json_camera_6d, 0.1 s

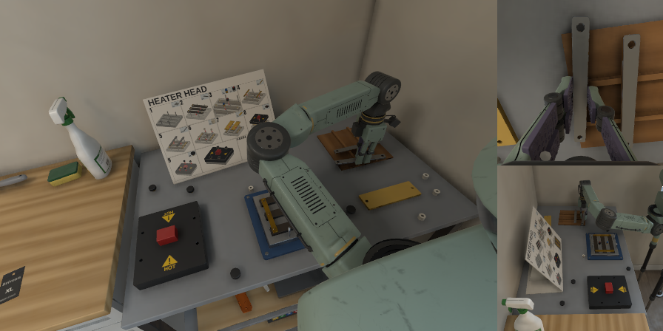R 378 -31 799, 12 71 69, -8 -69 72, 18. Base. Camera 1459, -11 -71 -69
{"arm": {"position": [0.378, -0.031, 0.799], "rotation": [-0.989, 0.143, 0.023, -0.083, -0.689, 0.720], "gripper": 0.018}, "base": [0.000, 0.000, 0.000]}

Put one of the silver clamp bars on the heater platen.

{"arm": {"position": [0.361, -0.030, 0.780], "rotation": [-0.993, 0.071, 0.098, 0.021, -0.700, 0.714], "gripper": 0.010}, "base": [0.000, 0.000, 0.000]}
